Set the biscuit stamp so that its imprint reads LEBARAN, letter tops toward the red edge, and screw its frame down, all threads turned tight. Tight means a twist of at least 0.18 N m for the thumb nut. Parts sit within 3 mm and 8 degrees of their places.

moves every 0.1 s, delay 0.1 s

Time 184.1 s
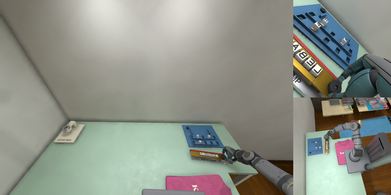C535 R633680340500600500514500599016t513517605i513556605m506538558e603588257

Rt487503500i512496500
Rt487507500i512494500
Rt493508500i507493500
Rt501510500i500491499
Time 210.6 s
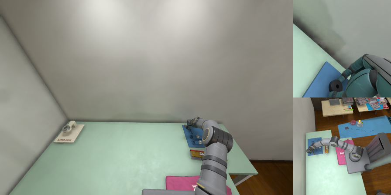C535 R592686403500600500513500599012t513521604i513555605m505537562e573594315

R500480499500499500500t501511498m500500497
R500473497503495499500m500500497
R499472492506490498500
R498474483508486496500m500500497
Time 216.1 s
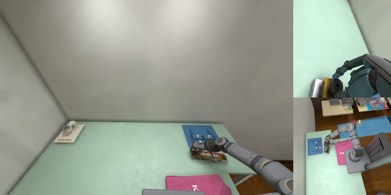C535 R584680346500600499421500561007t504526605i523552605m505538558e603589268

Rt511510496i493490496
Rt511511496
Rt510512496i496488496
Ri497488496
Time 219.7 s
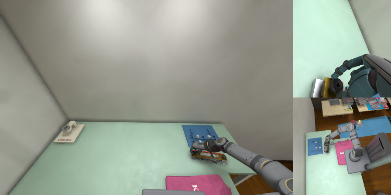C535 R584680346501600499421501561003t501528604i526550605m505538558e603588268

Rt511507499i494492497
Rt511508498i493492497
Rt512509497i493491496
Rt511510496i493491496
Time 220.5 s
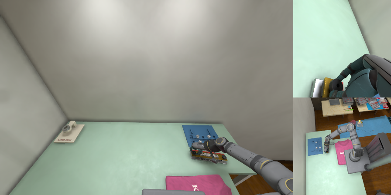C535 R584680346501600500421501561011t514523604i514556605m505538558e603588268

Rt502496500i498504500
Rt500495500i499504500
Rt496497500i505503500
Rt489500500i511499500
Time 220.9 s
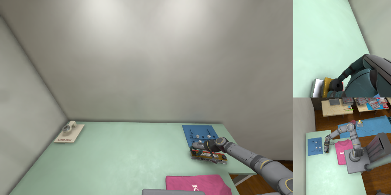C535 R584680346501600500421501561017t514519604i513560605m505538558e603588268

Rt485505500i515495500
Rt487507500i512494500
Rt495509499i505492499
Rt504511499i497489498
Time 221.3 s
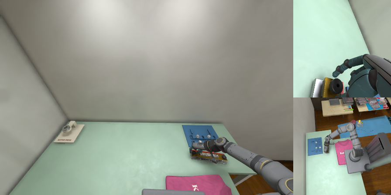C535 R584680346501600499421501561008t499525604i529554605m505538558e603588268

Rt509513498i493487496
Rt510508499i493491497
hold
Rt510508498i494492497
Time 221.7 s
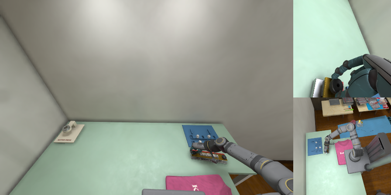C535 R584680346501600499421501561005t503527604i525550605m505538558e603588268

Rt510508498i494492497
Rt511509497i493492496
Rt511510497i493491496
Rt511511496i494490496
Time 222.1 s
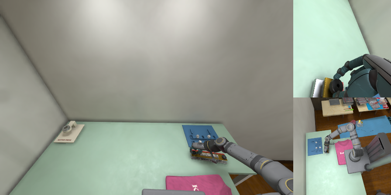C535 R584680346501600500421501561009t508524604i520554605m505538558e603588268

Ri495489496
Rt508513496i496488496
Rt503500500i496501500
Rt502497500i498503500
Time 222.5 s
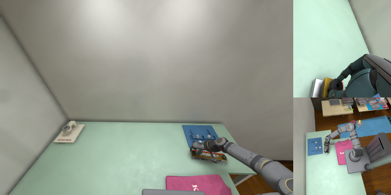C535 R584680346501600500421501561011t515523604i513556605m505538558e603588268

Rt501496500i499504500
Rt498496500i503503500
Rt491499500i508501500
Rt486503500i514497500
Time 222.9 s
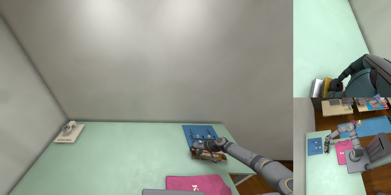C535 R584680346501600500421501561017t512519605i516560605m505538558e603588268

Rt485507500i513494500
Rt492508499i508493499
Rt500510499i500490499
Rt507512498i494488497
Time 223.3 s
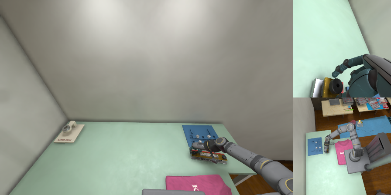C535 R584680346501600499421501561008t499525604i528554605m505538558e603588268

Rt509512498i493488497
Rt510507499i494491497
Rt511507499i494492497
Ri493492496
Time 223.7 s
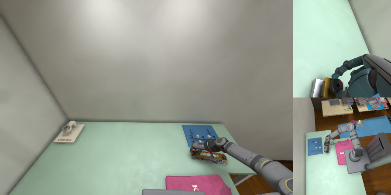C535 R584680346501600499421501561004t502528604i526550605m505538558e603588268

Rt511508497i493492496
Rt511509497i493491496
Rt511510496i494490496
Rt511512496i495489496
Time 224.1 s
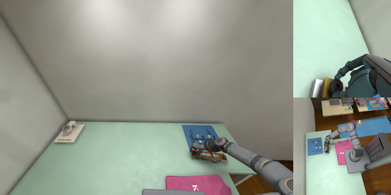C535 R584680346501600499421501561010t509523604i518555605m505538558e603588268

Ri496488496
Rt507513496
Rt502498500i497502500
Rt501495500i499505500
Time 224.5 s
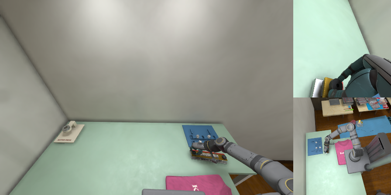C535 R584680346501600500421501561011t515523604i513556605m505538558e603588268

Rt499495500i501504500
Rt494497500i506502500
Rt488502500i512498500
Rt484506500i514495500
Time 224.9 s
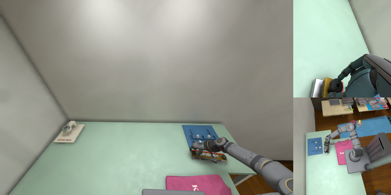C535 R584680346501600499421501561018t512518604i516560605m505538558e603588268

Rt488508500i510493500
Rt496509499i503492499
Rt505511499i496489498
Rt510512498i493487497
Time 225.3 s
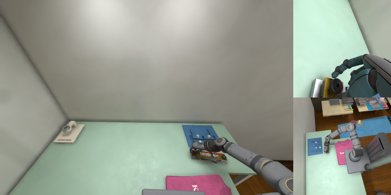C535 R584680346501600499421501561004t500528604i527551605m505538558e603588268

Rt511508499i494491497
hold
Rt511507499i494492497
Rt511508498i494492497
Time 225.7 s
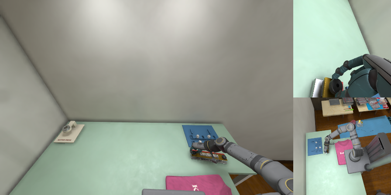C535 R584680346501600500421501561005t503527604i525551605m505538558e603588268

Rt511508497i493491496
Rt512509496i493491496
Rt511511496i493490496
Rt510512496
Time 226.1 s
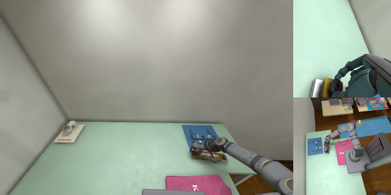C535 R584680346501600499421501561010t510523604i517555605m505538558e603588268

Rt508513496i497488496
Rt503499500i497501500
Rt502496500i498504500
Rt501495500i499504500
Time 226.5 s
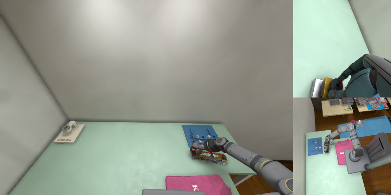C535 R584680346501600500421501561013t515521604i512558605m505538558e603588268

Rt497497500i504503500
Rt490500500i510500500
Rt485504500i514496500
Rt486507500i513494500
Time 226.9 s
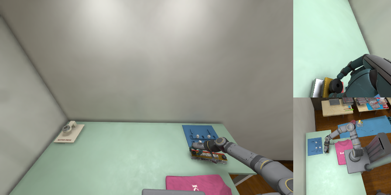C535 R584680346501600499421501561016t506520604i522559605m505538558e603588268

Rt493508499i506492499
Rt502511499i499490498
Rt508512498i493487497
Rt511508499
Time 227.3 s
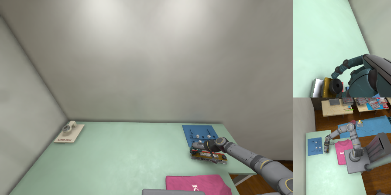C535 R584680346501600499421501561003t501528604i527550605m505538558e603588268

hold
Rt510507499i494492497
Rt510508498i493492496
Rt511508497i493492496
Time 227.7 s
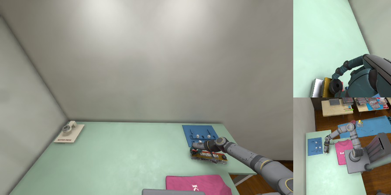C535 R584680346501600499421501561005t503527604i525551605m505538558e603588268

Rt511509497i493491496
Rt511510496i494490496
Rt510512496i495489496
Rt509512496i496488496
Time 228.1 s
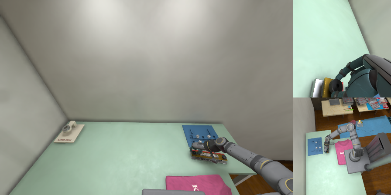C535 R584680346501600500421501561011t511523604i516555605m505538558e603588268

Rt504500500i496500500
Rt502498500i498502500
Rt501496500i499504500
Rt499496500i502503500
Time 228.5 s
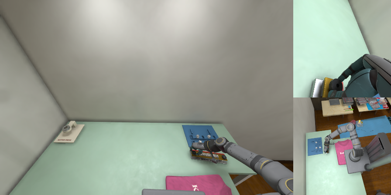C535 R584680346501600500421501561014t515521604i512558605m505538558e603588268

Rt493498500i507502500
Rt487502500i513498500
Rt485506500i514494500
Rt490508500i509493500
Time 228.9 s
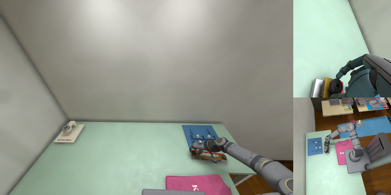C535 R584680346501600499421501561016t506520604i522559605m505538558e603588268

Rt499510500i502491499
Rt506512499i495488498
Rt509512498i493487496
Rt510507499i494491497
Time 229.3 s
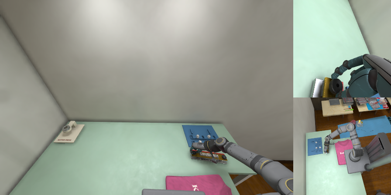C535 R584680346501600499421501561002t501529604i526550605m505538558e603588268

Ri494492497
Rt511507498i493492496
Rt511508497i493492496
Rt512509497i493491496
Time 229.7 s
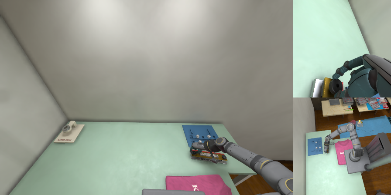C535 R584680346501600499421501561006t504526604i524552605m505538558e603588268

Rt512510496i494491496
Ri494490496
Rt509512496
R500500500t507513496i497488496
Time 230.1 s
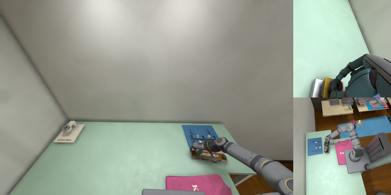C535 R584680346501600500421501561011t513523604i515556605m505538558e603588268

Rt503499500i498501500
Rt501496500i498504500
Rt500495500i500504500
Rt496497500i505503500
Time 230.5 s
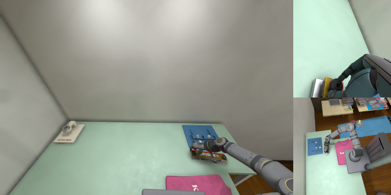C535 R584680346501600500421501561015t515520604i512559605m505538558e603588268

Rt489500500i511499500
Rt485505500i514495500
Rt486507500i511494500
Rt495509499i505492499
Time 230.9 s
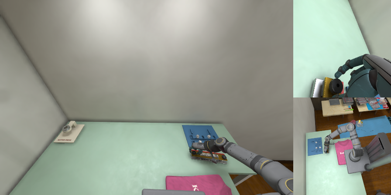C535 R584680346501600499421501561012t501522604i527556605m505538558e603588268

Rt504511499i498490498
Rt509513498i493487497
Rt511508500
Rt510507499i494492497
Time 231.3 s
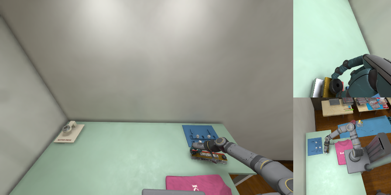C535 R584680346501600499421501561003t501528604i526550605m505538558e603588268

Rt511507499i494492497
Rt511508497i494492496
Rt511508497i493491496
Rt511509496i493491496
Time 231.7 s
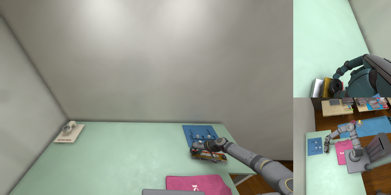C535 R584680346501600499421501561007t505525604i522553605m505538558e603588268

Rt511510496i493490496
Rt510512496i495489496
hold
Rt503500500i497500500
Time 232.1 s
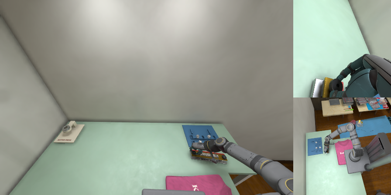C535 R584680346501600500421501561011t514523604i514555605m505538558e603588268

Rt502497500i498503500
Rt501495500i498504500
Rt498496500i502503500
Rt491499500i508501500
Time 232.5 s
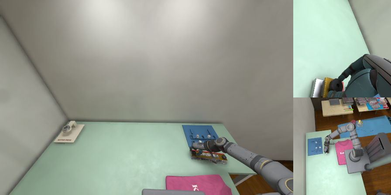C535 R584680346501600499421501561017t515519604i513559605m505538558e603588268

Rt486504500i514497500
Rt486507500i514494500
Rt492508500i508493500
Rt501510499i500490498
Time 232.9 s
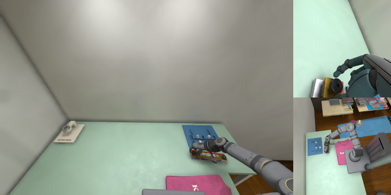C535 R584680346501600499421501561011t500523604i527556605m505538558e603588268

Rt507512499i494488497
Rt509512498i493488496
Rt510507499i494491497
Ri494492497
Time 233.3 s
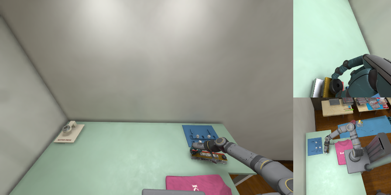C535 R584680346501600499421501561003t502528604i526550605m505538558e603588268

Rt510507498i493492497
Rt511508497
Rt511509497i493491497
Rt511511496i493491496
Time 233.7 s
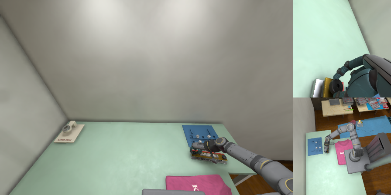C535 R584680346501600500421501561009t507524604i522553605m505538558e603588268

Rt511512496i494490496
Ri496488496
Rt507513496i498488496
Rt502498500i497502500
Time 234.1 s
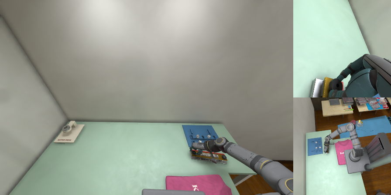C535 R584680346501600500421501561011t514523604i514556605m505538558e603588268

Rt501495500i499505500
Rt499495500i501504500
Rt494497500i506502500
Rt487502500i511498500
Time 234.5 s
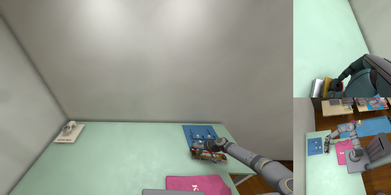C535 R584680346501600500421501561017t514519604i514560605m505538558e603588268

Rt484506500i514494500
Rt488508500i510493500
Rt497509499i504492499
Rt505511499i496489498
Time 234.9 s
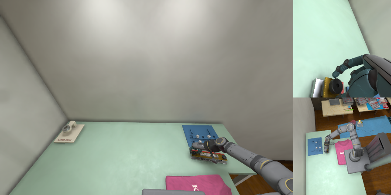C535 R584680346501600499421501561007t499526604i528553605m505538558e603588268

Rt510512498i493488496
Rt511508499i494491497
Rt510507499i494492497
Rt511507499i494492497
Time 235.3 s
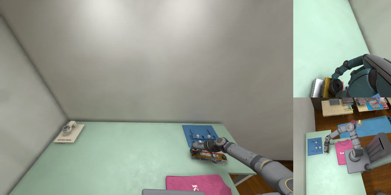C535 R584680346501600499421501561004t502527604i525551605m505538558e603588268

Rt511508498i494492497
Rt511509497i493491496
Rt511510496i493491496
Rt511511496i493490496
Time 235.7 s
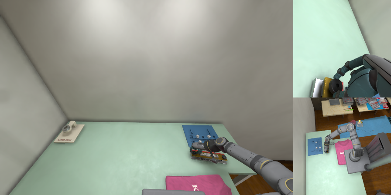C535 R584680346501600499421501561009t507524604i520554605m505538558e603588268

Rt510512496
Ri497488496
Rt503499500i497501500
Rt502496500i498504500
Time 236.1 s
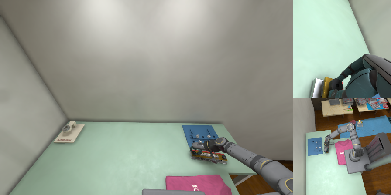C535 R584680346501600500421501561011t514523604i513556605m505538558e603588268

Rt501495500i499504500
Rt497497500i504503500
Rt490500500i510500500
Rt485504500i514496500
